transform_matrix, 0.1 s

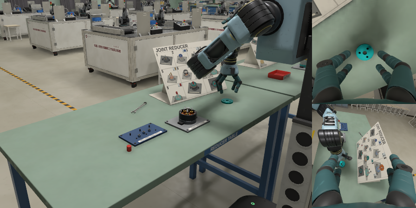R 418 -217 345, 30 76 -57, 95 -22 21, 112, tips 19 -66 131, 19 66 131, -19 66 131, -19 -66 131. L 328 -63 67, 0 0 -100, -57 -82 0, 59, tips 19 38 131, 19 -38 131, -19 -37 131, -19 38 131. Base. Camera -385 1126 525, 67 -64 -37, -70 -72 -1
right matrix: -0.037 0.953 0.301 0.418 0.612 -0.217 0.761 -0.217 0.790 0.212 -0.575 0.345; gripper: 0.112; thumb: 0.019 -0.066 0.131; index: 0.019 0.066 0.131; middle: -0.019 0.066 0.131; ring: -0.019 -0.066 0.131
left matrix: 0.820 -0.573 0.001 0.328 -0.573 -0.820 0.000 -0.063 0.001 0.000 -1.000 0.067; gripper: 0.059; thumb: 0.019 0.038 0.131; index: 0.019 -0.038 0.131; middle: -0.019 -0.037 0.131; ring: -0.019 0.038 0.131
base: 0.000 0.000 0.000

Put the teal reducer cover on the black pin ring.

right matrix: -0.037 0.953 0.301 0.418 0.613 -0.217 0.760 -0.217 0.789 0.212 -0.576 0.345
left matrix: 0.820 -0.573 0.001 0.328 -0.573 -0.820 0.000 -0.063 0.001 0.000 -1.000 0.063; gripper: 0.060; middle: -0.019 -0.038 0.131
